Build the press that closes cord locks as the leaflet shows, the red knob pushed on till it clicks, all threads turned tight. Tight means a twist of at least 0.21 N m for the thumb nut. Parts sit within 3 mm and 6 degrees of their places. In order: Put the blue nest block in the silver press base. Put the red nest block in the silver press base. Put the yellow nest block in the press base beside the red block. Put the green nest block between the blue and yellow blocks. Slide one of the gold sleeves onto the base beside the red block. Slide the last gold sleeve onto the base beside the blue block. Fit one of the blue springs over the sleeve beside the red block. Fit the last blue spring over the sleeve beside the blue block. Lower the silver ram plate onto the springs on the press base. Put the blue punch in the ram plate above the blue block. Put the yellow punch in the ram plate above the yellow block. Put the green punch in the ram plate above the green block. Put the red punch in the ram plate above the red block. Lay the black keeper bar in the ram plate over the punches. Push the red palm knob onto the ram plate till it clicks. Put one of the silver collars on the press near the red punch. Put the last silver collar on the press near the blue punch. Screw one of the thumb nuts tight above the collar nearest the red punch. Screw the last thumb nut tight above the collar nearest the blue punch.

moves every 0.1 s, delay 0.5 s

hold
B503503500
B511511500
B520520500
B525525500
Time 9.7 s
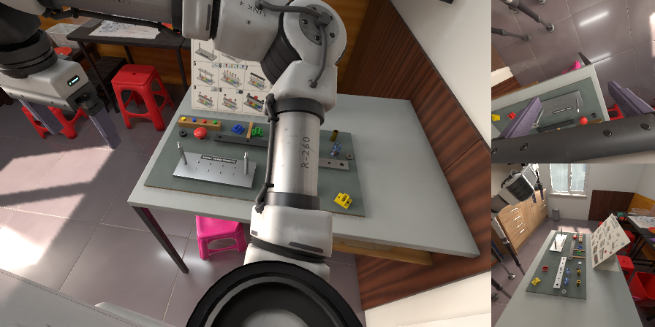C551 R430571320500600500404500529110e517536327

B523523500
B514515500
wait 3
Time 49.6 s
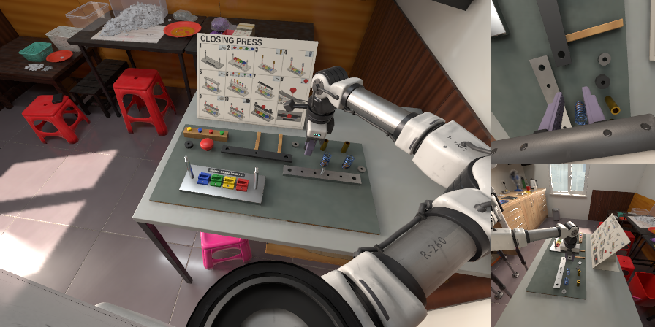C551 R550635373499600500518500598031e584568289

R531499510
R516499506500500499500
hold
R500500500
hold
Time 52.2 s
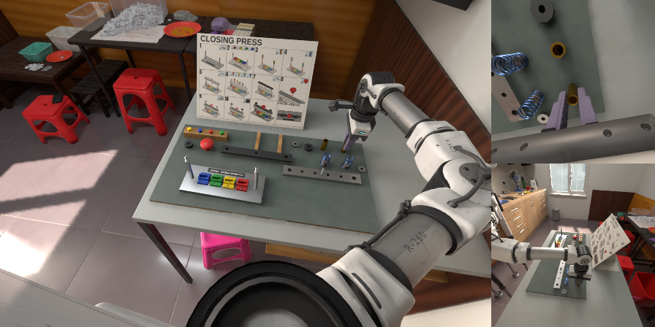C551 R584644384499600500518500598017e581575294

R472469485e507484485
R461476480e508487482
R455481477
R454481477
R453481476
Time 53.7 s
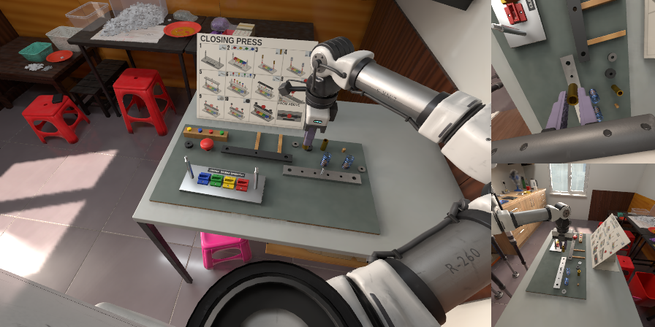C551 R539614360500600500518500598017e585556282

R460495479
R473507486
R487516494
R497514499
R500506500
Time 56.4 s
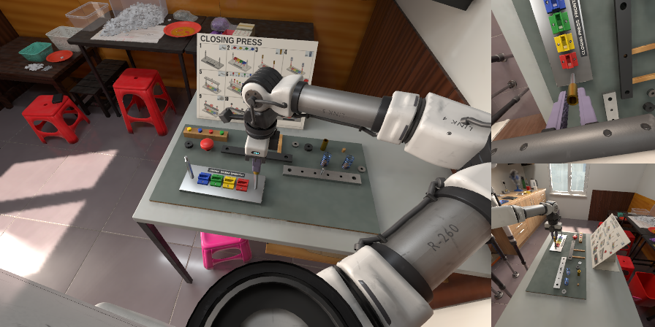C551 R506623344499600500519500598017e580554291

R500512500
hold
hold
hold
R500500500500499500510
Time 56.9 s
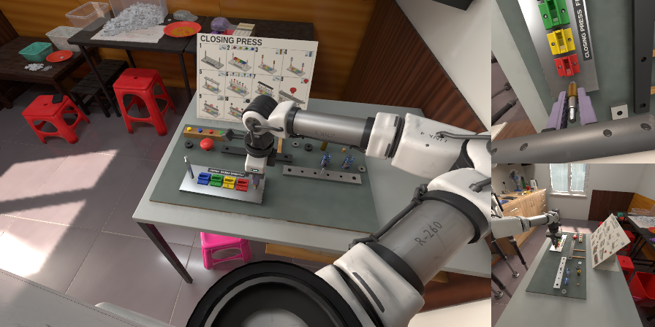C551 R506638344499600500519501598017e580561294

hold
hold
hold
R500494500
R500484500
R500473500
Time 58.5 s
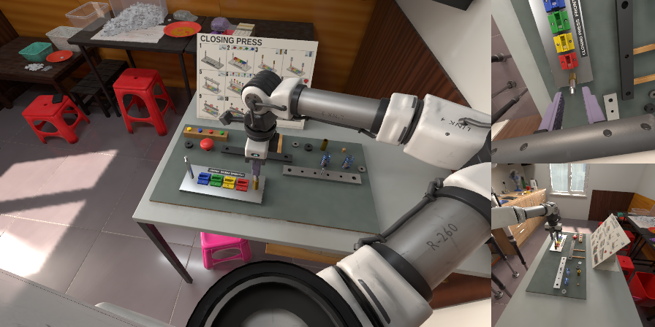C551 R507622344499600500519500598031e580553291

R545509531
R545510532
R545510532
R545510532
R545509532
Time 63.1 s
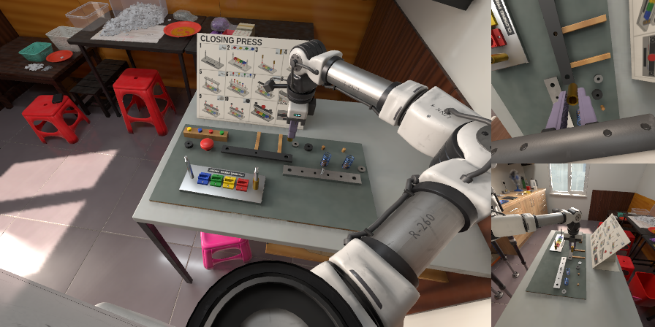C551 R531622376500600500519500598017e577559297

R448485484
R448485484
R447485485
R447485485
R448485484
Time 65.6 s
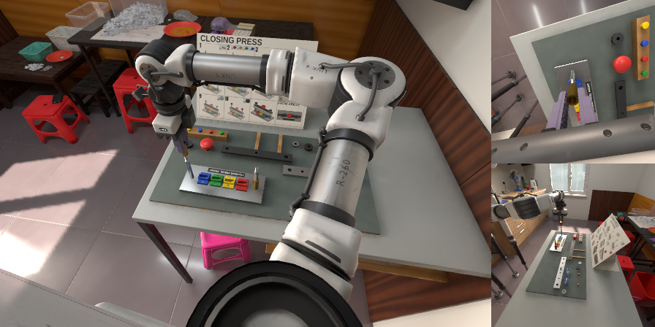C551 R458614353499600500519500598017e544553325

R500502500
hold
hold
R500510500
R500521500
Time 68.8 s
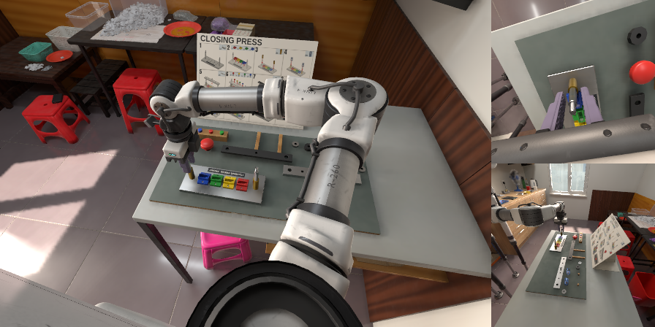C551 R457632353499600500519500598027e544562327

R553503508
R555506508
R555506508
R556506508
R556507508e530511472
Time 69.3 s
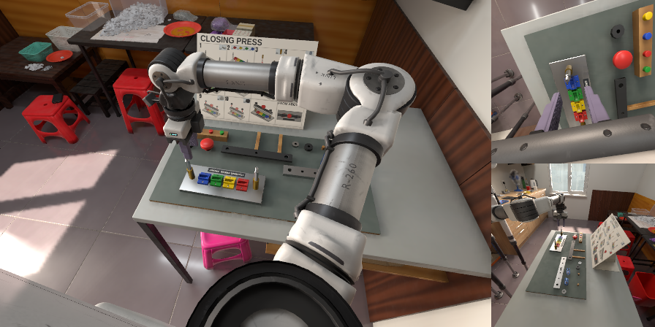C551 R464617354499600500519500598038e549554322

R556507508
R555506508
R555506508500500499500
R555506508
R555506508
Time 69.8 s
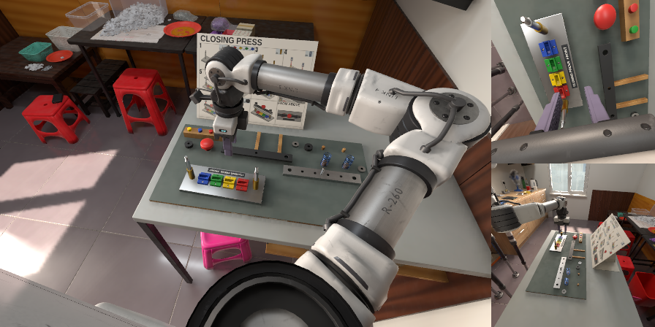C551 R491619358499600500519500598038e568557308

R555505509
R555505508
R555506508
R556506508
R554508508
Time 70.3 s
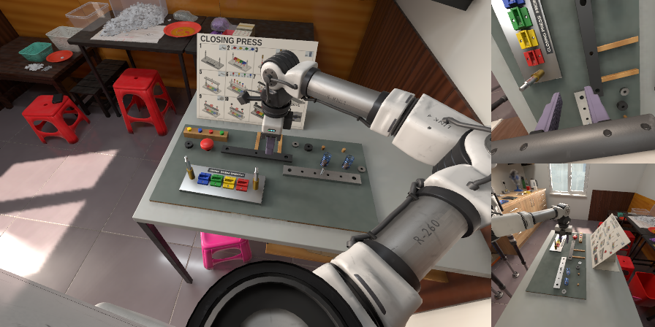C551 R519622362499600500518500598038e579561295

R551510507
R539515506
R524519503
R510518502
hold
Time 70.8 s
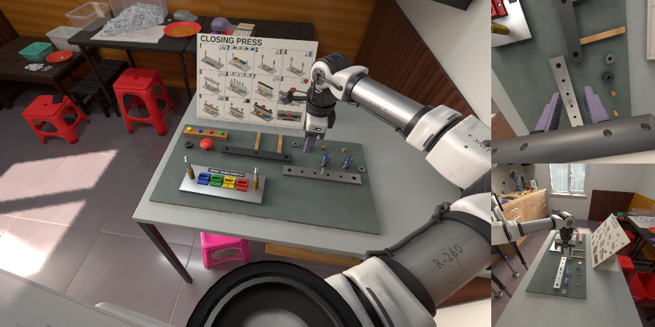C551 R547625367499600500518500598038e585564284

hold
R499500500
hold
R500502500499500500500
R500509500
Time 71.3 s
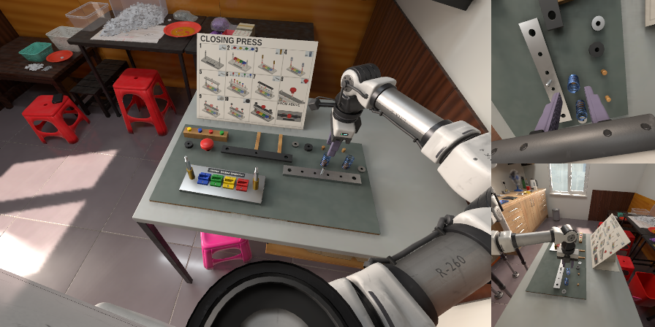C551 R564632369499600500519500598038e587568281

R499517499
R500522499
R500521500
R500519500
R500516500
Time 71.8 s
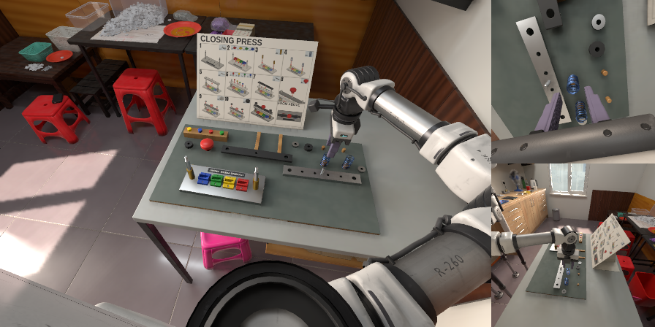C551 R564634369499600500518500598038e587569282

R500510500
hold
hold
R500500500500500500496
hold
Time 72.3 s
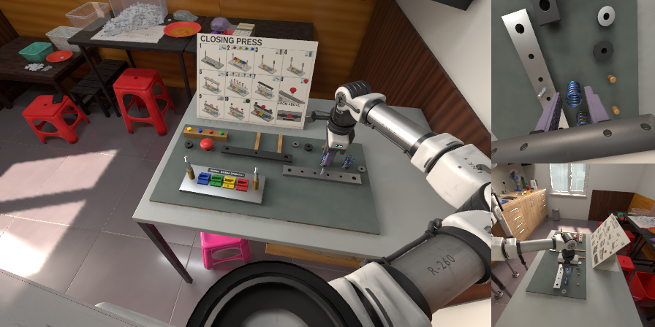C551 R563644369499600500518500598038e587573282

hold
R500500500500500500496
hold
R500500500500500500496
hold
R500500500500500500496
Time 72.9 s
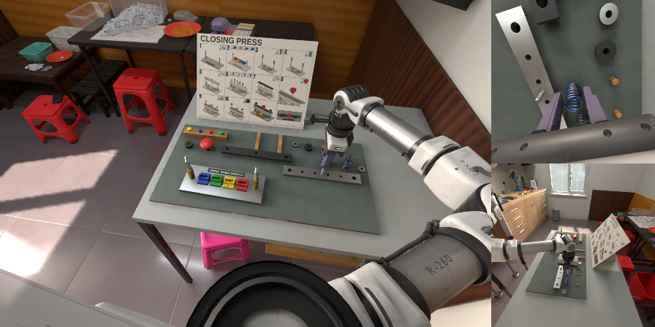C551 R563645369499600500519500598034e587575283

hold
hold
R500498500
R500489500500500500496
R499479499
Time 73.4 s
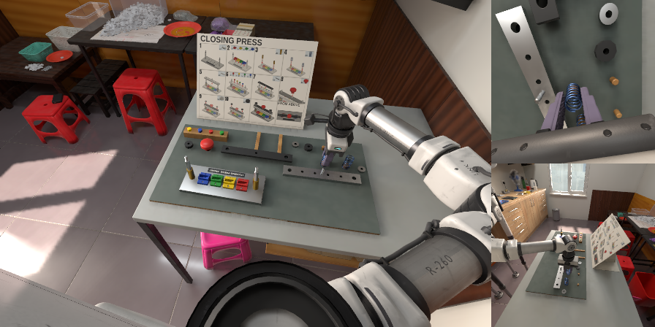C551 R563645369499600500519500598025e587575283

R495468497
R488463495
R474466489
R462472484
R456476481500500500500
R455477480e498488500
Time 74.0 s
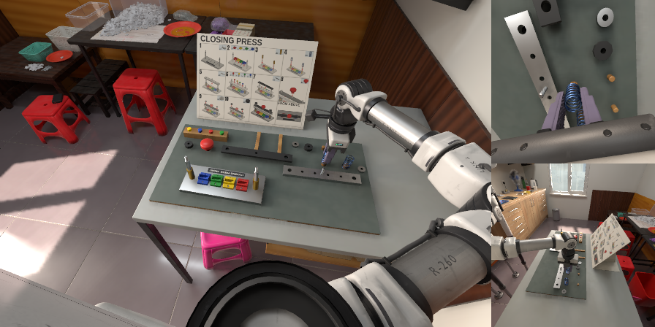C551 R563640369499600500519500598025e587573282

R455477480e498490501
R455478480e496488504
R454477481
R454477481
R454477480
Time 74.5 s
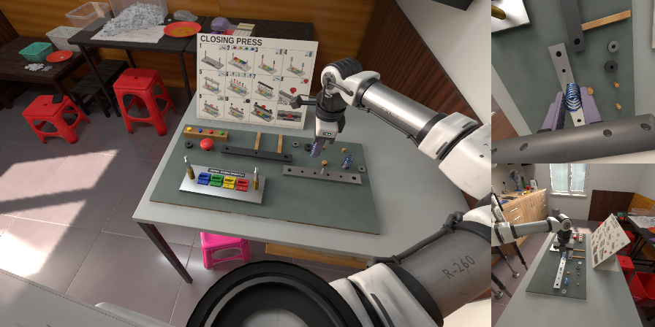C551 R547625362500600500518500598025e587563280

R455478480
R456483481500500501500
R461491483
R474505489
R488515495
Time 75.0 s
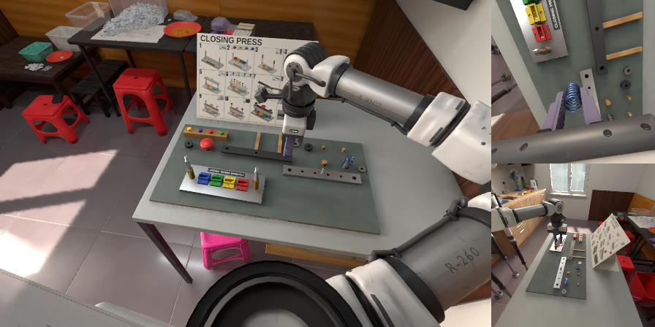C551 R525613352500600500518500598025e585556283

R497514499
hold
hold
hold
R499507500
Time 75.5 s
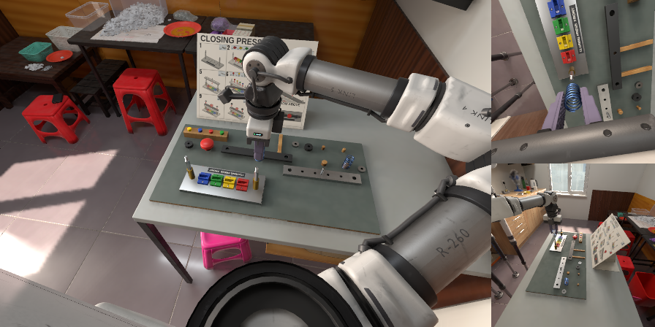C551 R507609344500600500519500598025e580550289

R499514500
R498519500
R499519500
R500524500
R500528500
R500529500
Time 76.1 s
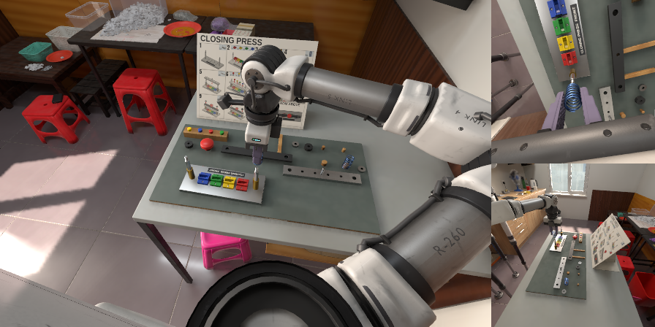C551 R506612344499600500519500598025e580552290

R500524500
R500516501
R499509502
R499504500
R499502499
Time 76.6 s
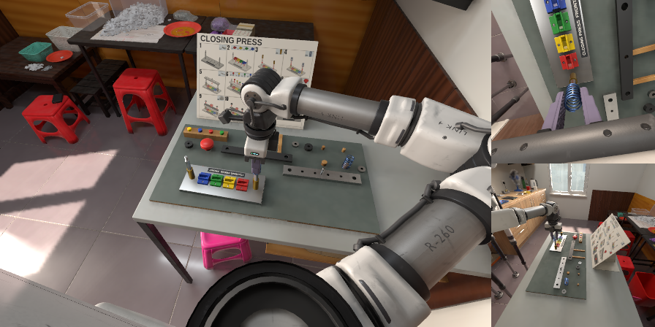C551 R506624344499600500519500598025e580557292

R500502498
R501502498
R502503499
R502503501
R501504501
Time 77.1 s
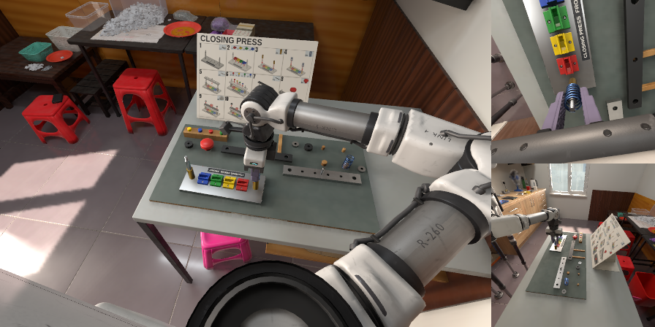C551 R506631344499600500519500598025e580561293

R500506500
R499511500
R499516500
R500518500
R500517500
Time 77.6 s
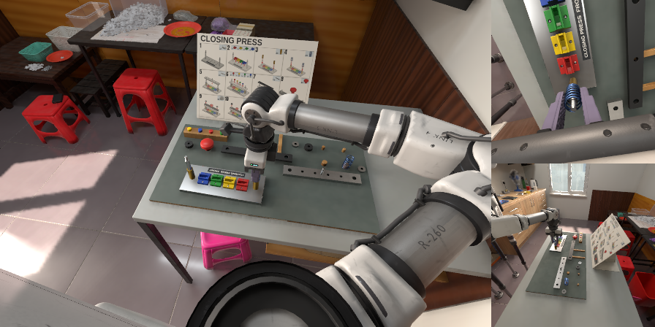C551 R506632344499600500519500598025e581561293

R500513500
R500509500
R500505500
hold
hold
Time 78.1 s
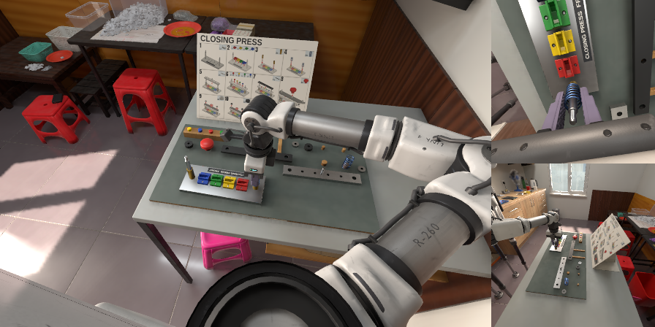C551 R506638344499600500519500598025e580564294

R500500500500500500510
hold
hold
hold
R500498500
R500489500
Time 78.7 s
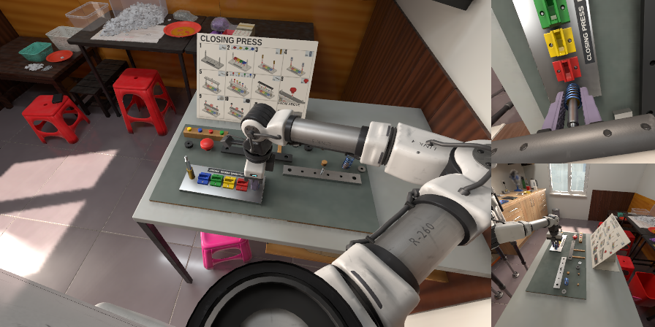C551 R506642344499600500519500598025e580566295

R500477500
R500468500
R500465500500500500503
R500464500
R503464501
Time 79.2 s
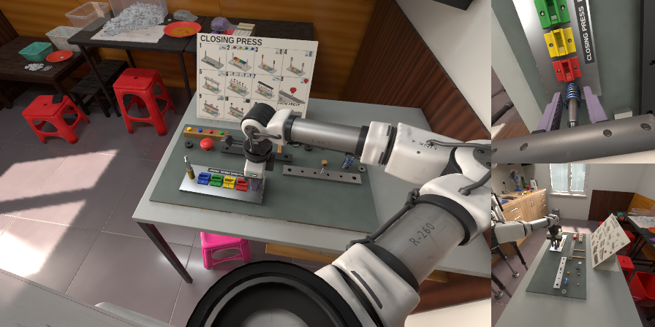C551 R506641344499600500519500598035e580566295

R515469504
R529478509
R544491513
R552502516
R556508516
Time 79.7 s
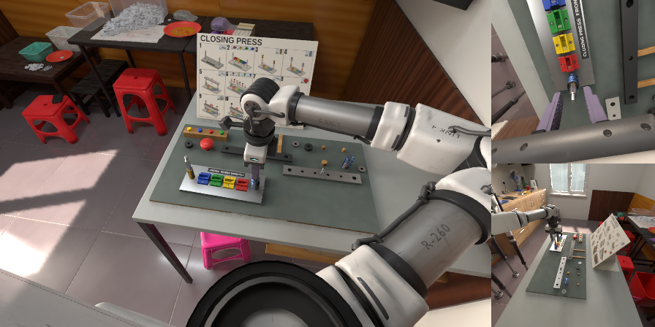C551 R506625344499600500519500598035e580558292

R556509516500500499500
R555509516
R555508517
R556508517
R556508517
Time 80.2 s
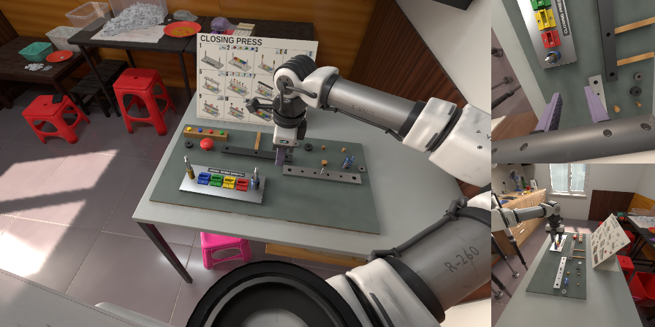C551 R524618350499600500519500598038e584556283

R556508516
R555509516
R553511516
R548514514
R533519510
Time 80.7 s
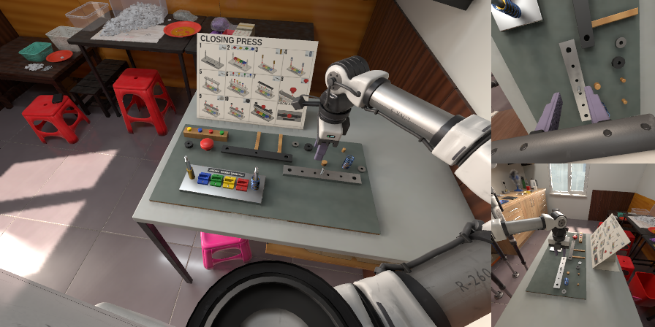C551 R552623358499600500519500598038e588561275

R517521505
R505515502
hold
hold
hold
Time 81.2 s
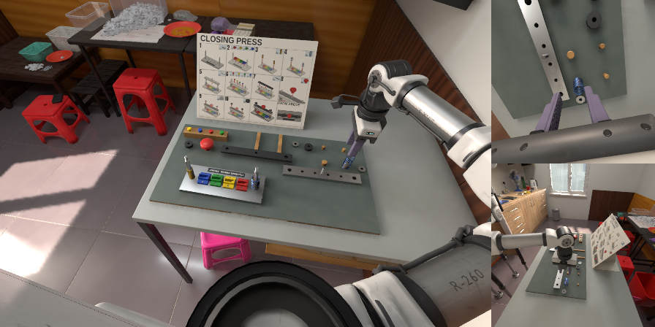C551 R578628366499600500519500598038e589565275

hold
R499509501
R499518501
R500523500
R501520500e500513502
R500518500e500512502
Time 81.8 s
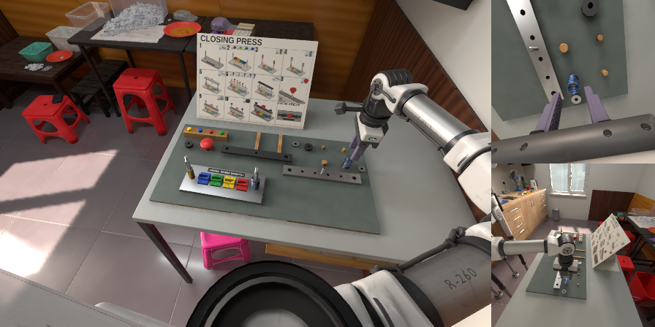C551 R581633366500600500519500598038e589568276

R499516500e500510502
R500510500e500505502
hold
hold
R500499500500500500496
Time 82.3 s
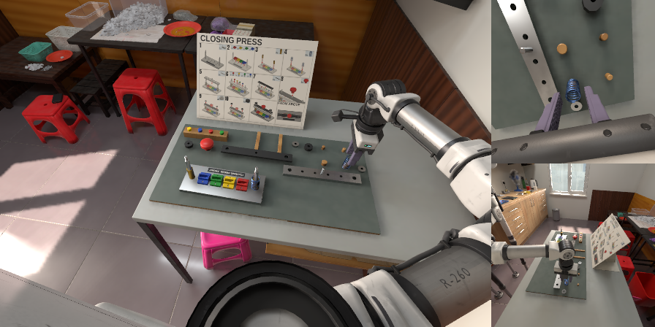C551 R581640367500600500519500598038e589572277

hold
hold
hold
hold
hold
